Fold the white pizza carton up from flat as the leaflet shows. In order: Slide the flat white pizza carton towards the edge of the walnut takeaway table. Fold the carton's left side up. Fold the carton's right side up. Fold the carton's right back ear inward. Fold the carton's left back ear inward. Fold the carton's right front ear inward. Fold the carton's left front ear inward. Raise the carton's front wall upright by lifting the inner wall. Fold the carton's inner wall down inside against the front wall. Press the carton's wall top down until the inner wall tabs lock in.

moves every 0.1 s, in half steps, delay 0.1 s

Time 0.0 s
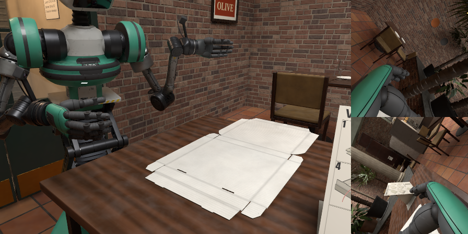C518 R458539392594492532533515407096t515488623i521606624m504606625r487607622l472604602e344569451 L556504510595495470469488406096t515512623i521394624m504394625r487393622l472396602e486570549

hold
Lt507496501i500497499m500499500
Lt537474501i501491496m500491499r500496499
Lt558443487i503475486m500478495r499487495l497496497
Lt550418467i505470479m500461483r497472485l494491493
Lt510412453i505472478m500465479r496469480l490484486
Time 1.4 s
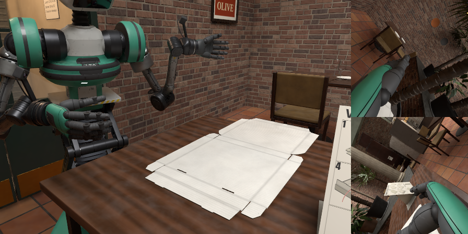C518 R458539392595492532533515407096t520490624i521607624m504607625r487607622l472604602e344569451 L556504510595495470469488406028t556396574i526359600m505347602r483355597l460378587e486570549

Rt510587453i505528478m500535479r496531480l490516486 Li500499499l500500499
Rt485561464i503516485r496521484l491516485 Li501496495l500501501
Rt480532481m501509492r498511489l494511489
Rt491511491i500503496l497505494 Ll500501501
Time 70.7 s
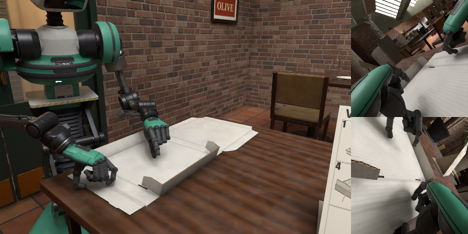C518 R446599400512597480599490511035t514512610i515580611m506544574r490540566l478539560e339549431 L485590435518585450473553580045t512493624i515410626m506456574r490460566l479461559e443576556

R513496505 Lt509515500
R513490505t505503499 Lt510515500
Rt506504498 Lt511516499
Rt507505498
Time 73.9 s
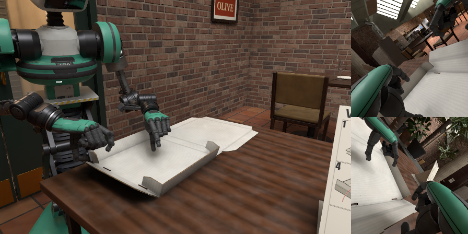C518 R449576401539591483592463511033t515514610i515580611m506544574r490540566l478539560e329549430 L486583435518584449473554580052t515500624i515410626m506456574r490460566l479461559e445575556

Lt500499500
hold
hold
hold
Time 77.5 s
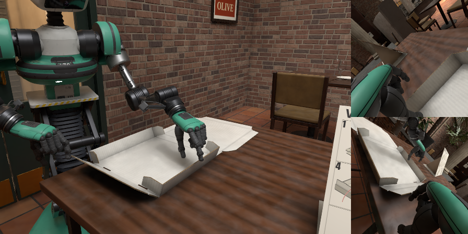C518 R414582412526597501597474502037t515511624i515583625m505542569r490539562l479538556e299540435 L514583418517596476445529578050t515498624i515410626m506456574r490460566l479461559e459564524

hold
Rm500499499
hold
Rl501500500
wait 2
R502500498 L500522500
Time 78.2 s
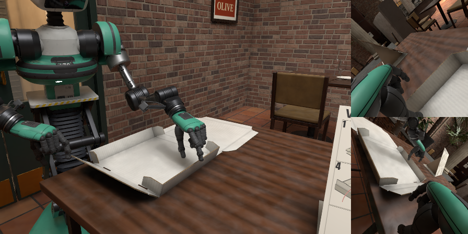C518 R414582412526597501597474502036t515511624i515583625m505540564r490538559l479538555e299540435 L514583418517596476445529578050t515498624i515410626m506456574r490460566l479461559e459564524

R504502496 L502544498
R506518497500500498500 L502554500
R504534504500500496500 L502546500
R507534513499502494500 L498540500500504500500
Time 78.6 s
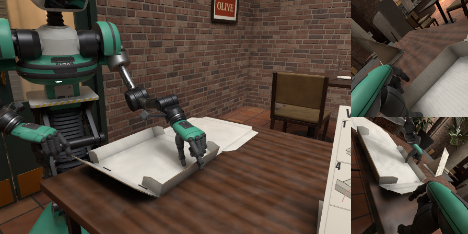C518 R415585412527596501596473502036t515511624i515583625m505540564r490538559l479538554e299541435 L515592418517596476445529578050t515498624i515410626m506456574r490460566l479461559e458565524

R512522521499508492500 L496542500500510500500
R519506524501512492500 L496544498502520500500t502499501
R521494524501514492500 L494544497502530500500
R521490524501514494500 L493546495500536500500t503502501
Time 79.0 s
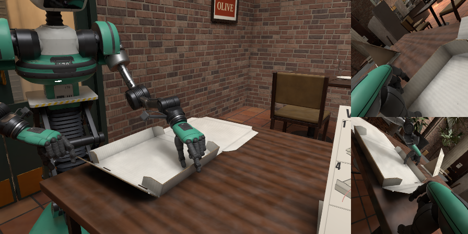C518 R417587416533595499594467497035t515511624i514582625m505540564r490538559l479538554e299544437 L513592417514596475453529583047t513495624i515410626m506456574r490460566l479461559e460564525

R521490526499514494500 L493546495498538500500
R519492526499514494500 L494546497498536500500t504503501
R519494524499514492500 L494546499496532498500
R520492520499512490500 L492546499496530498500t503503501
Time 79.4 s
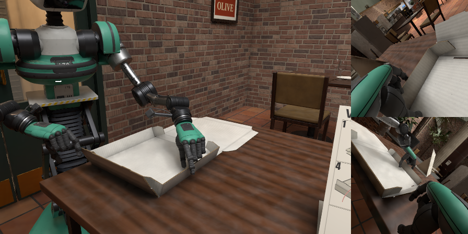C518 R420584422538592495592462487036t515511624i515583625m505540564r490538559l479538554e298547441 L511592416507596474475527593047t515495624i515410626m506456574r490460566l479461559e467560527

R518492520497512488500 L490546499496530500500t502504500
R518496522497514488500 L490546499496528500500
R518498520497516488500 L490546499496526500500t501505500
R520500520497514490500 L490546501496524500500
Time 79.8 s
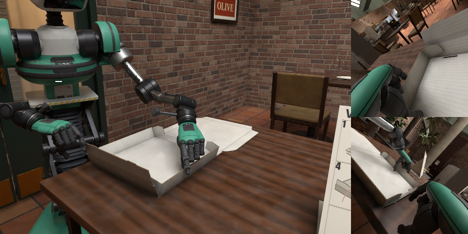C518 R423583426545589489586454479036t515511624i515583625m505540564r490538559l479538554e298554448 L510592416502596473493527596047t517495624i515409626m506456574r490460566l479461559e471556526

R520502522497514488500 L490546501496522500500t500506500i500500499
R525506532494520485500e522560590 L490546501496516500500
R530510541492528481500e536572633 Lt498507500
R533512545492534483500 Lt498507500
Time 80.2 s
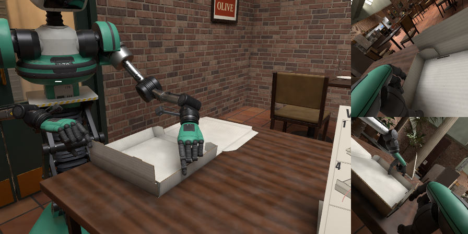C518 R427583432552583480577445470036t515511624i514583625m505540564r490538559l479538554e301565461 L509592416499596473504527596047t517495624i514409625m506456574r490460566l479461559e473554524

R533512543493536487500 L494546503494502501500t498507500i501501501
R534514537495532494500e568528650 L496546502t498508500
R535512530498524500500e561512600
R537510512500514504500e545508529 L496546502t498508499i502502500
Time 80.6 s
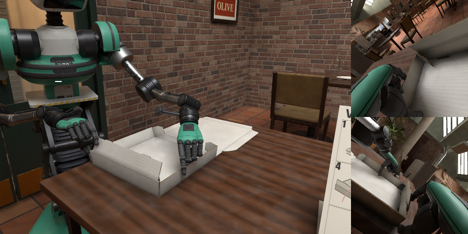C518 R432584439552578464563437455036t515511624i513584625m505540564r490538559l479538554e313575494 L509592416499596472504528596048t516496625i514408625m506456574r490460566l479461559e473554524

R540508496505504508500e531510467
R542508481507494509500e522510423 Lt497508499
R544510477507490511500e523506413
R538514480510486515500e523502417 Lt497509499i502502501
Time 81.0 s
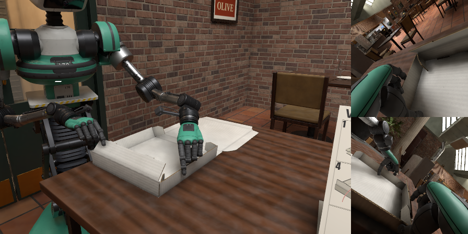C518 R437584438548579464563439451037t515511624i513585625m505540564r490538559l479538554e320577492 L509592416499596472503528596048t516496624i514409625m506456574r490460566l479461559e473554524

R535518484512484519500t501503500e522498421
R529520487515480525500t501507500
R523520488515478529500t502510500i502498500 Li503503501
R513522489515474527500i501497500 Lt497510499i503504501
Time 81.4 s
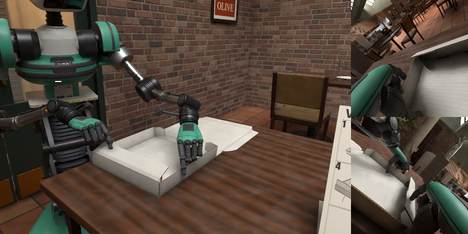C518 R442585436541588476576453455045t515503624i513585625m505540564r490538559l479538554e324577477 L508592416499596472503528596049t516496624i514408625m506456574r490460566l479461559e473554524

R503526490512470523500 Lt497509499
R493526489508466519500t500509501i501496501
R487528489506462515500 Li502504500
R487528489503460514500t497503500i502491501
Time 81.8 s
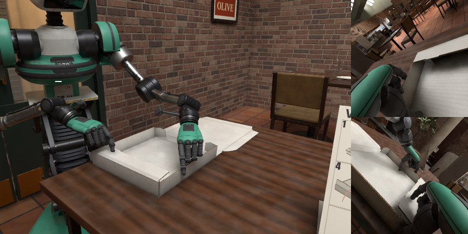C518 R441587435533594488588465470041t519509624i512590625m505540564r490538559l479538554e324572461 L509592416499596472503528596049t516496624i515408626m506456574r490460566l479461559e473554524

R489526489503458514500t497500500i503487501 Lt498508500
R493524491503458512500t497499500i503483501 Lt499507500
R495524490503458510500
R497524488503458510500t500504500i503486501
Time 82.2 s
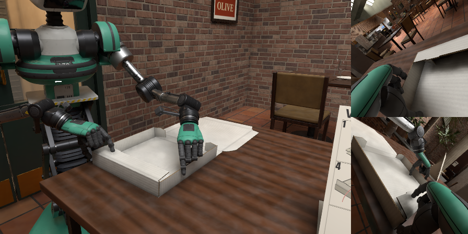C518 R439588434533594497594467495043t516509624i511595624m505540564r490538559l479538554e319564448 L509592416499596472503528596048t516496624i516410625m506456574r490460566l479461559e473554524

R501524486503458510500i503486502 Lt499507500
R503526486501458510500 Li501502501
R505528487501458510500 Lt500507500
R507528487501458510500 Li500502501
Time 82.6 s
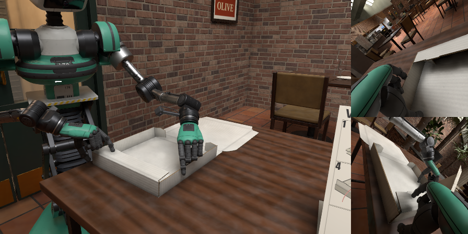C518 R438588431532594506592467521040t516513624i511596624m505540564r490538559l479538554e321558440 L509592416499596472504528596048t516496624i516409625m506456574r490460566l479461559e473554524

R510530485501458510500
R514530482499458510500
R518530482499462510500 Lt501507500i501503500
R515530488499476510500
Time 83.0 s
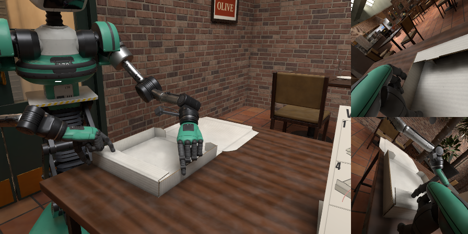C518 R440588427530594515582466545039t516513624i511595624m505540564r490538559l479538554e329556436 L508592416499596472504528596048t516496624i515409626m506456574r490460566l479461559e473554524

hold
R506532497 Li501503500
hold
R506530497495500513500
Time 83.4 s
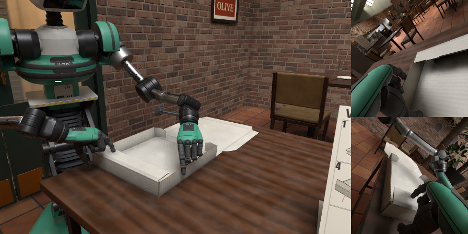C518 R441588427530594518579466551038t516513624i512593625m505540564r490538559l479538554e334555435 L508592416499596472504528596048t516495624i515409625m506456574r490460566l479461559e473554524

Lt501508499
R506524499 L496546502
R506516499 L494546503i501503501
R506510499 L496546502498500500500t502508500
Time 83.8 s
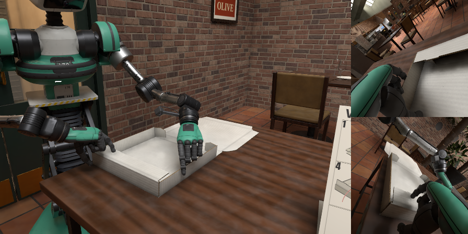C518 R441588427529594517579467551038t516513624i513592625m505540564r490538559l479538554e335554435 L508592416499596472504528596048t516495624i515409625m506456574r490460566l479461559e473554524

R504508498 L496546502498496500500
R502506498 L498544504496492502500
L498544504496490502500t501508500i501503500
R502508496
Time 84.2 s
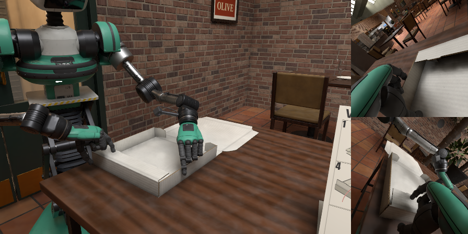C518 R442587427526595516580469551036t516513624i513589625m505540564r490538559l479538554e335554434 L509592416500596472499528596046t516495624i516411626m506456574r490460566l479461559e472555525

L498546502496496500500i500501500
Li500499500
Li499498500
Li499497500
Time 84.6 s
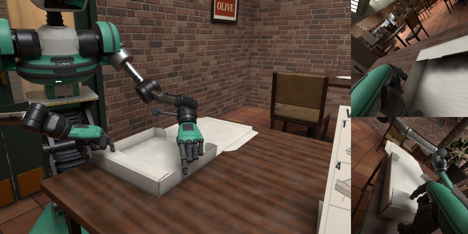C518 R441587427526595516581470551036t516513624i513589625m505540564r490538559l479538554e335554434 L509592416502596472496528596046t516495624i516411626m506456574r490460566l479461559e472556526

hold
R502512496
R499518494
R499526494
R499532494 Lt502509500
R501532494
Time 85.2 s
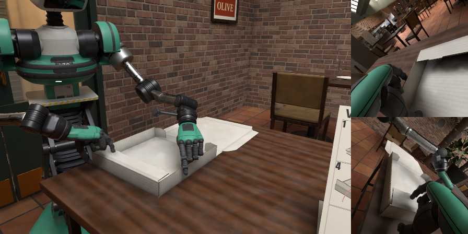C518 R441588427526595516580469551037t516513624i513590625m505540564r490538559l479538554e335554434 L509592416502596472496528596047t515495624i515409626m506456574r490460566l479461559e472556526

R501528494
hold
Lt502510500
hold
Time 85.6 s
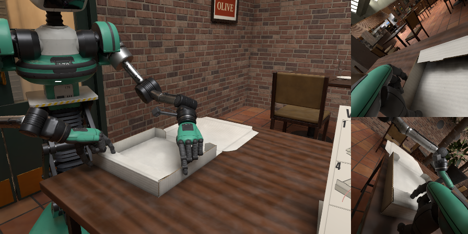C518 R441589427527595516580468551037t516513624i513591625m505540564r490538559l479538554e335554435 L509592416502596471496529596047t515495624i515409626m506456574r490460566l479461559e472556526

hold
R504514498 L498546500498502502500
R506502497 Lt502511499
R508494499
R506488499 L496546502496504500500t502511499
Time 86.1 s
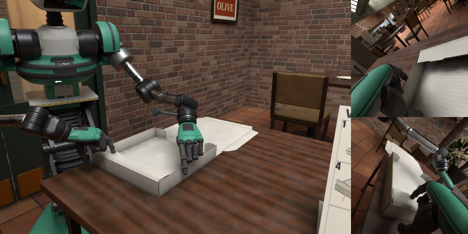C518 R442588427526595516580469551036t516513624i513588625m505540564r490538559l479538554e335554435 L509592416501596472496528596047t515495624i515409626m506456574r490460566l479461559e472556526

R504490498
R504494498
hold
hold
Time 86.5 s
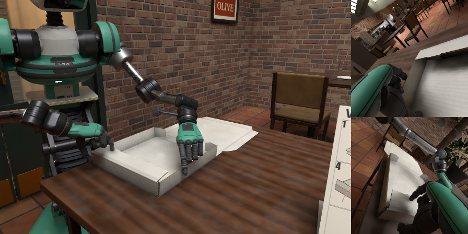C518 R442585427525595516581470551034t516513624i513584626m505540564r490538559l479538554e336553434 L509592416501596472498528596048t515496624i515409626m506456574r490460566l479461559e472556526

hold
R493508507502512500500
R482508516502526498500
R476508523502536498500
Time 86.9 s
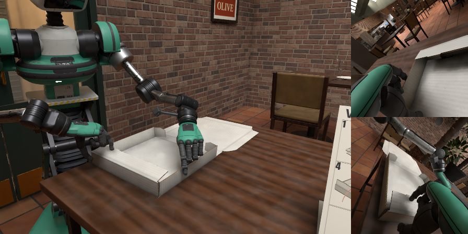C518 R442585428526595515582470548034t516513624i513584626m505540564r490538559l479538554e334554434 L509592416501596472498528596048t516496624i515409626m506456574r490460566l479461559e472556526

R480508522502538498500
R484510522502538498500
R488510519502538498500
R492510517502538498500
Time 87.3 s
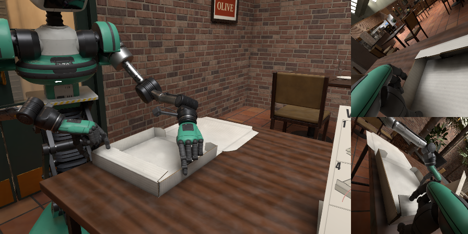C518 R437585433533594507592466522034t516513624i513584626m505540564r490538559l479538554e320557438 L509592416501596472498528596048t515496624i515409626m506456574r490460566l479461559e472556526

R497510514502538498500
R503510514502538498500
R507510513500538500500
R513508509500538502500
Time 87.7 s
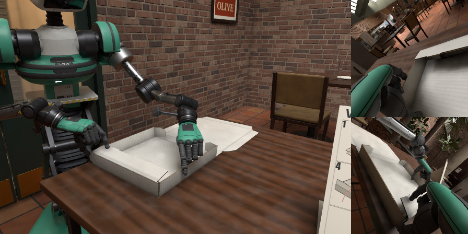C518 R436585436537593498593463496034t516513624i514584626m505540564r490538559l479538554e314561445 L509592416501596472498528596048t515496624i515409626m506456574r490460566l479461559e472556526

R517508504500538504500
R520508498500536504500 Lt502511499
R522510496500530504500
R519510492500518502500
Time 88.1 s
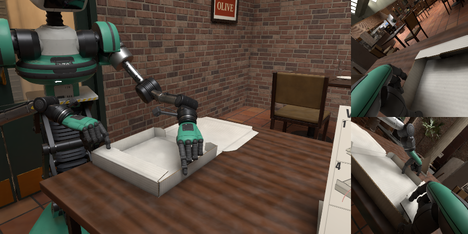C518 R438585437535593489589463472033t516513624i514582626m505540564r490538559l479538554e319569457 L509592416501596472498528596048t515496624i515409626m506456574r490460566l479461559e472556526

R515510488
R511510489500502504500
hold
Lt502510499
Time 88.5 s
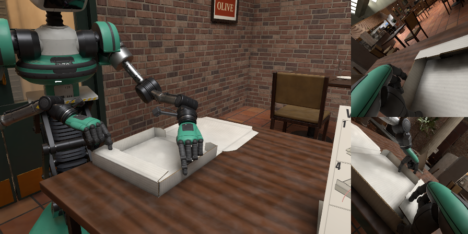C518 R440585436534593487587463467034t517512624i514581626m505540564r490538559l479538554e322571460 L509592416501596472498528596048t515496624i515409626m506456574r490460566l479461559e472556526

hold
hold
R507510493 Lt503510500
R509510491 Lt503509500
L498546502498500502500
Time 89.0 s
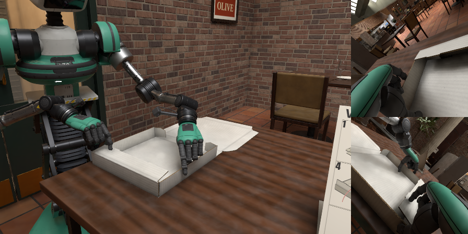C518 R440585436534593487587463467035t517511624i514581626m505540564r490538559l479538554e323571460 L509592416501596472498528596048t515495624i515409626m506456574r490460566l479461559e472556526

R507512493 Lt502509499
R505516493
R505522493503500506500
R503526494503496508500 Lt504508500
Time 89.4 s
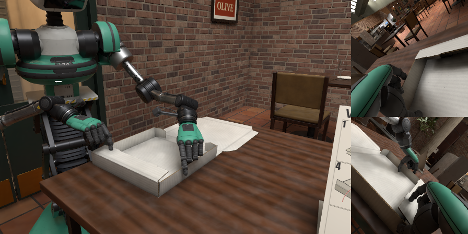C518 R441585436534593487587463467035t517511624i514581626m505540564r490538559l479538554e323571460 L509592416501596472497528596047t515495623i515409626m506456574r490460566l479461559e472555526

R501528492503492508500 L496544500t502508500
R497526492503484508500
R493524493503478510500i500498500 Lt502508500
R489522493503472510500t499500500i501496500 Lt503507500
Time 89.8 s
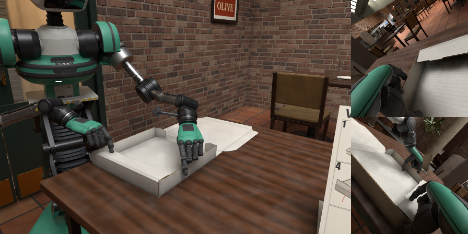C518 R440588436533594491590466474035t517513624i513585626m505540564r490538559l479538554e322570457 L509592416501596472497528596047t515495623i515409626m506456574r490460566l479461559e472556526

R489518491503468510500t500501500i501495500
R493516489503464508500 Lt503506501
R497514488503468506500 Lt503505501
Ri502492501
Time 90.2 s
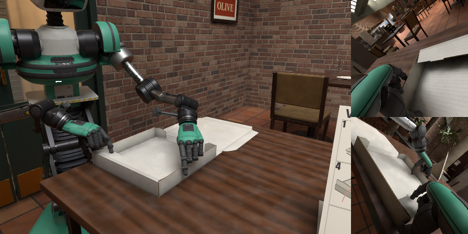C518 R438589435531595498595469495037t516513624i512590625m505540564r490538559l479538554e319564448 L509592416501596472497528596047t516495623i515409626m506456574r490460566l479461559e472556526

Lt503505501
hold
R504504496500500500500 L504506496500500500500t503505501
hold
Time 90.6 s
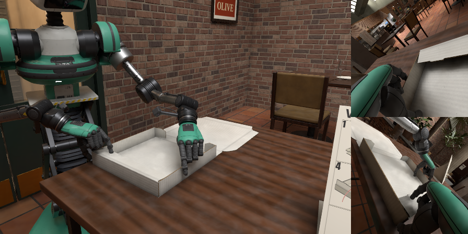C518 R438589435531595499595469499036t516513624i513590625m505540564r490538559l479538554e319562445 L509592416501596473497527596046t516494623i515409626m506456574r490460566l479461559e472555526

Lt502506500
Rt499503500i500495500 L498508502496500500500
Lt499501500
L500508500t499501500
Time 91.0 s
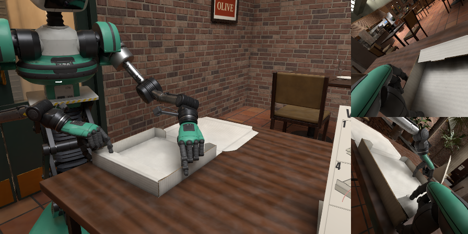C518 R438588434532595499595468499037t517512625i513587626m505540564r490538559l479538554e318562445 L509592416501596473497527596049t518497624i515409626m506456574r490460566l479461559e472555525

R500508498500496504500 L500510500
R497510494501488506500 L496518500498500500500
R495512490501480508500 L494528503496502500500
R495516488501474508500 L492538503496502500500
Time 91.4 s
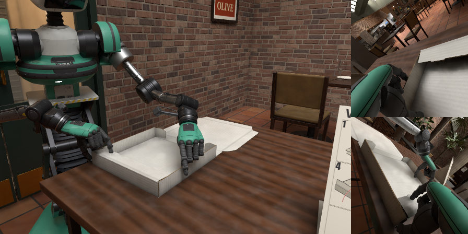C518 R438589434531595501595469504037t517513625i513588625m505540564r490538559l479538554e318561444 L509592416501596472497528596050t516498624i515409626m506456574r490460566l479461559e472555526

R495518488501472508500 L492544503496502500500t500501501
R499518486503468506500
R502518484503466506500 L496546500
R503514488500476504500 Lt503502501
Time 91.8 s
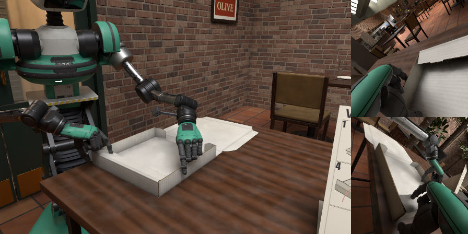C518 R437590432529596507593471523036t516514625i512591625m505540564r490538559l479538554e321557439 L508592416501596471498529596048t514495624i515409626m506456574r490460566l479461559e472556526

R501512492500490504500
Lt503502501
Lt503503500
R504504496500500500500 L504506496500500500500
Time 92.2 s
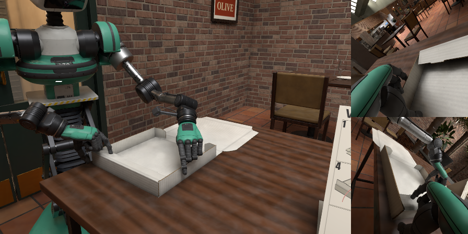C518 R437590432528596509591471529036t516514625i512591625m505540564r490538559l479538554e323556438 L509592416501596472498528596047t515495625i515409626m506456574r490460566l479461559e472556526

hold
L503504494t503505500
Lt499501500
R498506498 Lt499500500
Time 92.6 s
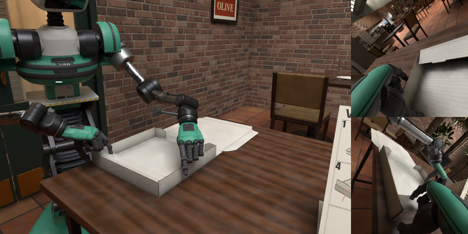C518 R438590431529595509591470529035t516514625i513588625m505540564r490538559l479538554e323557438 L509592415501596473498527596050t517498624i515409626m506456574r490460566l479461559e472555526

R499510494500492504500 L498514500t498500500
R503516488501478506500 L494534503494500501500
R508518479499468506500 L492544503494502503500
R513518474498464504500 L494546503t499499501
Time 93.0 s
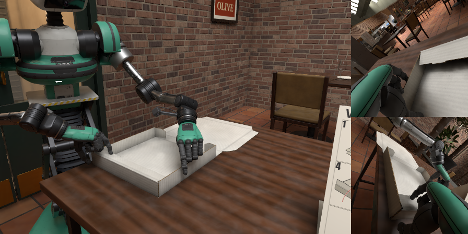C518 R438590431527596511588471538035t516514625i513588625m505540564r490538559l479538554e325556437 L509591416502595470497530595050t515498624i515409626m506456574r490460566l479461559e472556526

R518514476500470504500 L498546500
hold
R507512487
Lt501502500
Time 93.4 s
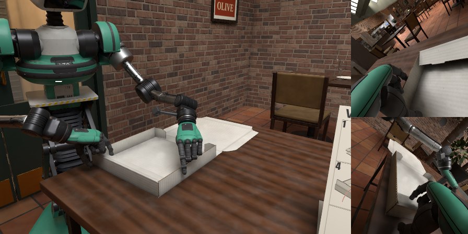C518 R440591428524596516581471552034t516514625i514587625m505540564r490538559l479538554e334554435 L508592416501596471498529596048t514496625i515409626m506456574r490460566l479461559e472556526

L498546498t502503500
Rt500509500
Rt499516500 Lt502504500
Rt500517500
Rt501516499 Lt502504500
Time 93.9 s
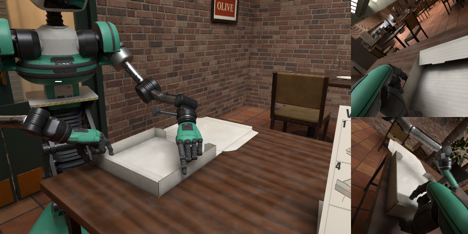C518 R440591428524596516581471552027t516522625i514587625m505540564r490538559l479538554e334554435 L508592416501596472498529596048t514496624i515409626m506456574r490460566l479461559e472556526

Rt502516498
Rt502511498 Lt503504500
Rt501510498
Rt502516495
